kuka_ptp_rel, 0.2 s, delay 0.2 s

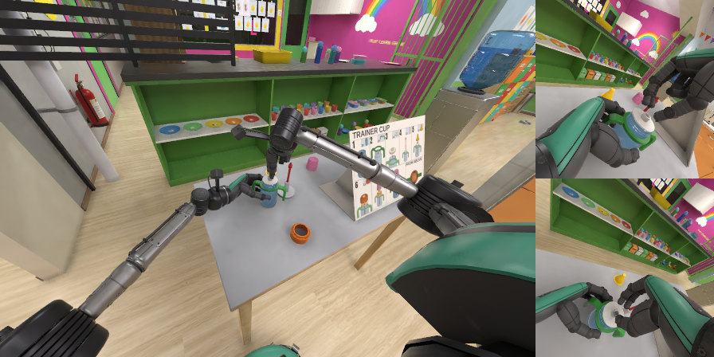R joints 56 57 -44 117 38 -97 70, 523 -272 140, 0 0 -100, 88 -48 0, 16, tips 15 31 125, 24 62 125, 6 63 126, -10 42 57, -22 41 51. L joints 57 -4 -61 51 115 -32 -1, 527 -261 66, -42 -86 -29, -90 44 -1, 55, tips 15 -10 125, 21 -80 126, 4 -80 125, -13 -78 122, -27 -75 109. Torso joints 229. Base. Head -27 33. Camera 142 -40 489, 66 -38 -65, -45 -89 6

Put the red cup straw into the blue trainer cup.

R: PTP_REL {A1 -2.36, A2 5.69, A3 3.13, A4 -1.86, A5 5.61, A6 9.21, A7 -9.48}
R: GRIP(22.6)
R: SET_ring({ring_x 0.0, ring_y -0.7, ring_z 2.0})
R: SET_little({little_x 0.8, little_y -1.2, little_z 5.1})
L: GRIP(39.9)
